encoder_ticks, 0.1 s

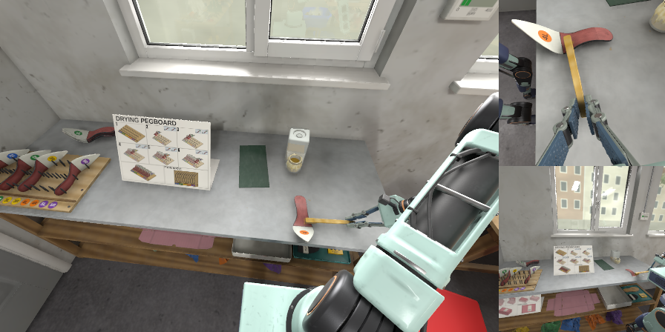R joints 40 57 -11 101 47 57 -2, 387 -212 38, 13 56 -82, 98 4 19, 13. Torso joints 409. Base. Head 6 49. Camera -2 143 762, 66 7 -75, 10 -99 0
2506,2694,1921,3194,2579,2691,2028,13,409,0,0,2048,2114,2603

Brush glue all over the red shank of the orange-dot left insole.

2497,2684,1931,3225,2590,2669,2021,9,409,0,0,2048,2112,2602
